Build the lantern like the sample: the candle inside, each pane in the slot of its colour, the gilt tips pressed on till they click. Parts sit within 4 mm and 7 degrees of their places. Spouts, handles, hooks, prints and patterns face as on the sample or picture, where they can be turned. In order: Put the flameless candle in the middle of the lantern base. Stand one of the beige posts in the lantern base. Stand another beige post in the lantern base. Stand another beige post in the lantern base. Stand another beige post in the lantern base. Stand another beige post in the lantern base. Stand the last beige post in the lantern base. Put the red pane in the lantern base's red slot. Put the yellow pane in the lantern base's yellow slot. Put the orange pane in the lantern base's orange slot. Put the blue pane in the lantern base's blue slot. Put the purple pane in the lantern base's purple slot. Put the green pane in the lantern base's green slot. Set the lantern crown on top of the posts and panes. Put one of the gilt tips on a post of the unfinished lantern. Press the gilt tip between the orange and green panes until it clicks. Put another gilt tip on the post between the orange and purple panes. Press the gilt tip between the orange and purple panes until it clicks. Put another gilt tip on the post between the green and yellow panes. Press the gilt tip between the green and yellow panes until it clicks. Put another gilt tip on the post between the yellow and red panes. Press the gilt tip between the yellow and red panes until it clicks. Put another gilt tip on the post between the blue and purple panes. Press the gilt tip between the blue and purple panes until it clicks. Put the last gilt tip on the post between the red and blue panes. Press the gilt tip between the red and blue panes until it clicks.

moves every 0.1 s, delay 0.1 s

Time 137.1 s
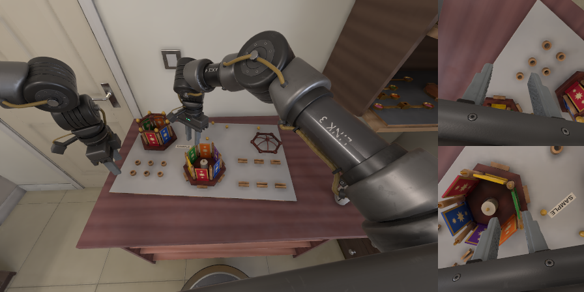C548 R476628368490599487419499559032e526538330 L418619332500600500467500595050e375528295

R547510517502516498500
R553512519502517498500
R556513520502518498500
R557513521502518498500
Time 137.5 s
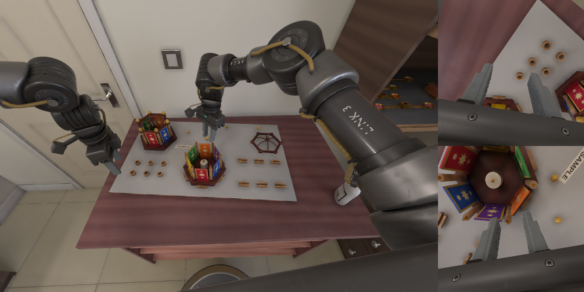C548 R493630374490599491433500574032e540536335 L418619332500600500467501595050e375528294

R556513520502519497500
R556513520501519497500
R555513520501518497500e535516505
R557513520501518497500e533518504
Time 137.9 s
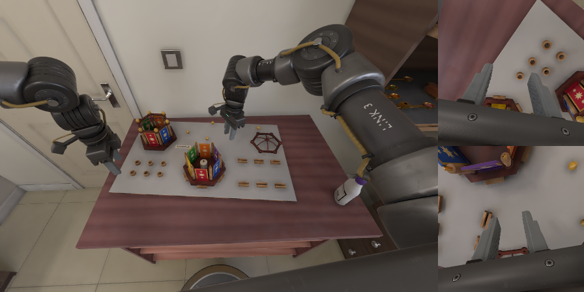C548 R515635382492600496453500588032e555539338 L418619332500600500467500595050e375528294

R556513519501518497500e530518503
R556512520501519497500e523513501
R553513519501518497500e520517501
R550512518501516497500e516519501
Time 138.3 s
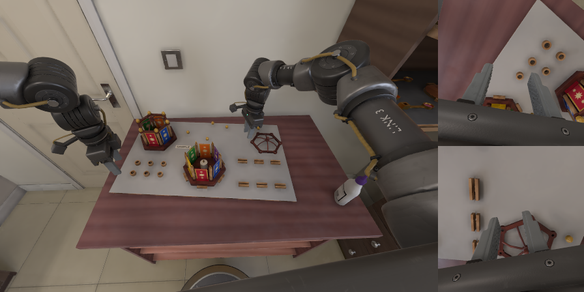C548 R537640390495600498476500597032e567546339 L418619332500600500467500595050e375528294

R543510515501514497500
R538508513500512497500
R530507510500510498500
R524505508500508498500
